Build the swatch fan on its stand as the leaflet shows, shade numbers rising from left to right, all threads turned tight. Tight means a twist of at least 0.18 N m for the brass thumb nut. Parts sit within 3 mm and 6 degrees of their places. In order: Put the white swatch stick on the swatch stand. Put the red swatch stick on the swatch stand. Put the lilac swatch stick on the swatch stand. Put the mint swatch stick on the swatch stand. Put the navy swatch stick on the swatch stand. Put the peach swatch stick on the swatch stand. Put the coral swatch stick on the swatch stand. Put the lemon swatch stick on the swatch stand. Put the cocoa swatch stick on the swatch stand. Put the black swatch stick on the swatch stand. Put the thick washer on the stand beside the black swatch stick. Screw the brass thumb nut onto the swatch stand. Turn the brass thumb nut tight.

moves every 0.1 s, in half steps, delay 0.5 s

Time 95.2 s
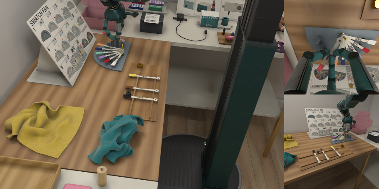C537 R484672591500600500443500418011t500485652i512507652m489507652e531594550

Ri499496499m502496498
Ri499496499m502496498
R500500498i499496499m502496498
R497502486500498500500i498496499m502496499
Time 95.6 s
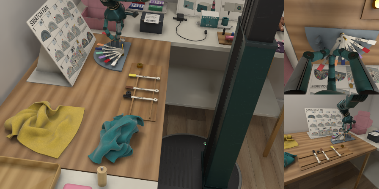C537 R484672591500600500443500418011t500485652i512507651m489507652e531594550

R496502476i498496499m501496499
R498504478500498500500i499496499m502496499
R499504486i499496499m502496499
R499504492i499496499m502496499
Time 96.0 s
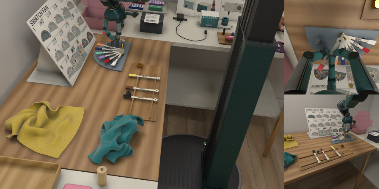C537 R484672591500600500443500418011t500485652i512507652m489507652e531594550

R500504498i499496498m502496498
R500506500i499496499m502496498
R500506500i499496499m502496498
R500508500i499496499m502496498
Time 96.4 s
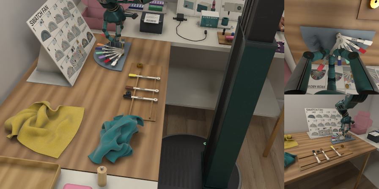C537 R484673586500600500444500417011t500485652i512507652m488507652e532595548

R500508500i498496499m502496499
Ri498496499m502496499
Ri498496499m502496499
R500500500i499496498m502496498
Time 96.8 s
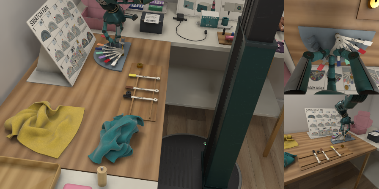C537 R484674586500600500444500417011t500485652i512507652m489507652e531594548

Ri499496498m502496498
Ri499496498m502496498
Ri499496499m502496498
Ri499496499m502496498
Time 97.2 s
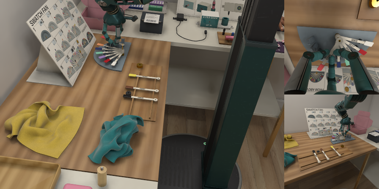C537 R484675586500600500444500417011t500485652i512507652m489507653e531594548

Ri499496499m502496498
R500502500i499496499m502496499
R500512500i499496499m501496499
R498520500500498500500i498496499m502496499
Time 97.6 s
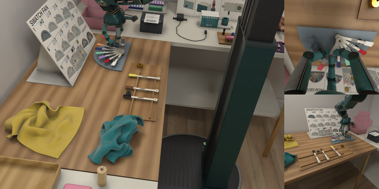C537 R484675586500600500444500417011t500485652i512507651m489507652e531594548

R498518500i498496499m502496499
Ri498496499m502496499
R500502500i499496498m502496498
Ri499496499m501496499
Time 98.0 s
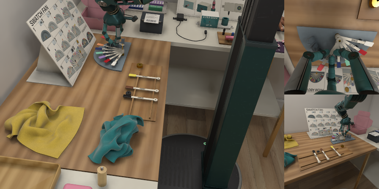C537 R484676586500600500444500417011t500485652i512507652m489507652e531594548

Ri499496499m501496499
Ri499496499m501496498
Rt500505498i499497499m501497499
Rt500502500i500499500m500499500
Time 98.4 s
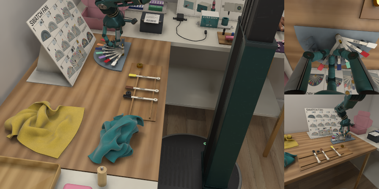C537 R483679586500600500445500417011t500485652i512507652m489506652e529593549

Rt500499500i501500500m499500500
Rt500499500i501501500m499501500
R500502500t500498499i502501500m498501500
Rt500498499i503502500m497502500
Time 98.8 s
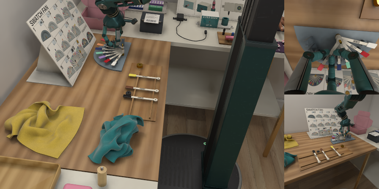C537 R483679586500600500445500417011t500485652i512507652m489507652e529593549

Rt500498499i504502500
Rm496502501
Ri503502500m496502501
Ri502501501
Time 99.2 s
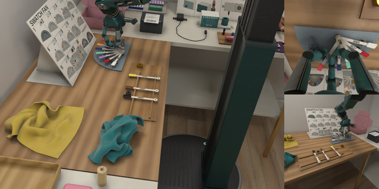C537 R483679586500600500445500417013t500483653i513507652m488507652e529593549

hold
Ri499500500m497502501
Rm498501501
R500498500
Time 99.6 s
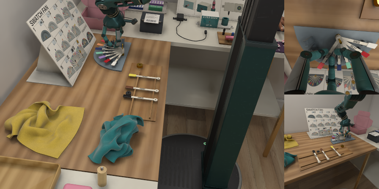C537 R483679586500600500445500417020t500481652i516510651m485508651e529593549

R500488500m498501501
R500474496500498500500
R504460484500490500500
R509452467500482500500i501500501m501500500
R528460440502474500500t500500501
R544476418502470500500
R557494409500474500500
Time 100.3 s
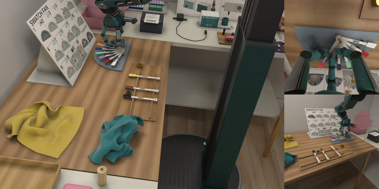C537 R483678586500600500445500417022t500481652i516509652m483510652e530593549

R565506412498480500500
R569512414498482500500
R568516416498484500500
R568518416498484500500
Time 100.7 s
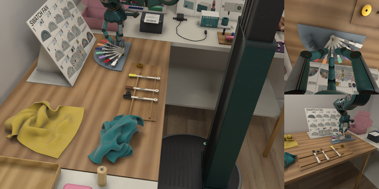C537 R486669579500600501455500411022t500480652i517510652m483510652e540599542

R568520416498484500500
R566522420498486500500
R559524427498488500500
R548528440498490498500
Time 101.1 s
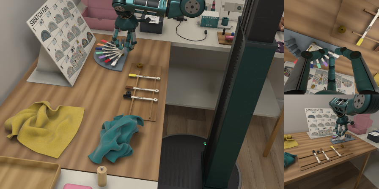C537 R499669559500600501471501404022t500481653i517510653m483510652e560605534

R534530457498492498500
R518528476
R507522491
R502514496498500500500
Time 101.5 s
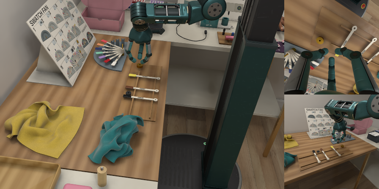C537 R516674539499600501483501401022t500481653i517510653m484510652e578605534

hold
R500500500
hold
hold
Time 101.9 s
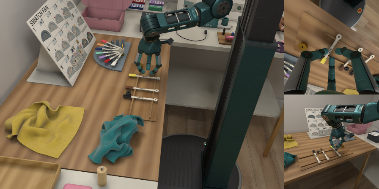C537 R522679532500600501488501401022t500481653i517510653m484510652e580605536

hold
hold
R500514500
R500526502
R500528502
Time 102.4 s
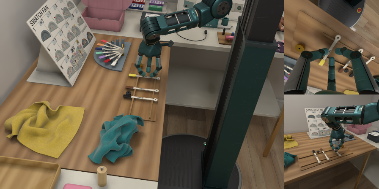C537 R522680531500600500488500401022t500481653i517510653m484510652e580605536

R498522500
R498512500
R500504500
hold
hold
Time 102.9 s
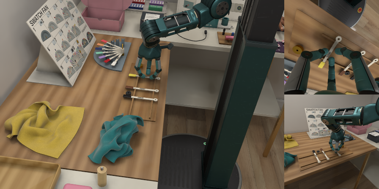C537 R523685531500600500488500401022t500481653i517510653m484510652e579605535

Rt500504500i497498500m502499500
Rt500506500i495497500m504498500
Rm504498500
Rt500503499i497498499m503498499
Rt500505497i495497497m505497497
hold
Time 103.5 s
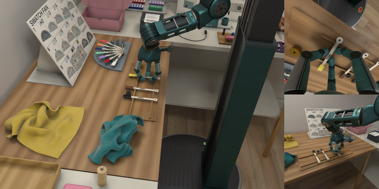C537 R522687531500600500488500401022t500481653i517510653m484510652e578605535

Rt500506498i495497498m505497498
Rt500506498
Rm503498499
hold
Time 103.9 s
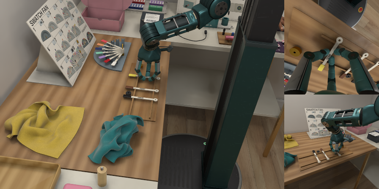C537 R522686531500600500488500401014t500484653i513508653m486508653e578605535

hold
R500486500
R498470502
R490458519500506500500
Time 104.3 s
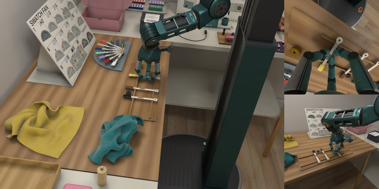C537 R522686531500600500488500401011t500485653i511507652m488507652e578605535

R478456540500514500500i497497498m503497498
R462460565500524500500i497497498m503497498
R450468584500530500500i497497498m503497498
R445474593500534498500i498497498m502497499
R443478595500534498500i498497498m502497499
